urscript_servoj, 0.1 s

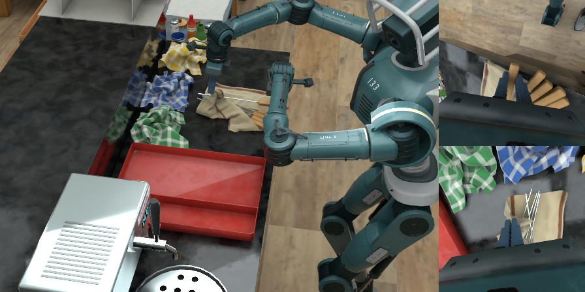R joints 101 16 -97 63 97 -86 -133, 595 -90 106, 13 0 -99, 0 -100 0, 2. L joints 82 9 -84 100 83 -70 89, 375 -129 40, 0 -43 -90, 3 90 -43, 16. Torso joints 419. Base. Camera 341 1548 1359, 10 -73 -67, -99 -15 1
servoj([1.7704, 0.2741, -1.6998, 1.0953, 1.6850, -1.5052, -2.3275]) # right
rq_move(250) # right
servoj([1.4288, 0.1583, -1.4741, 1.7450, 1.4454, -1.2266, 1.5450]) # left
rq_move(218) # left
set_torso([0.419])
set_base([0.000, 0.000, 0.0000])

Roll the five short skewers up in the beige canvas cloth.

servoj([1.7517, 0.2585, -1.7025, 1.0837, 1.6729, -1.4896, -2.3227]) # right
rq_move(255) # right
servoj([1.4778, 0.0871, -1.4933, 1.6809, 1.4778, -1.3200, 1.5579]) # left
rq_move(235) # left
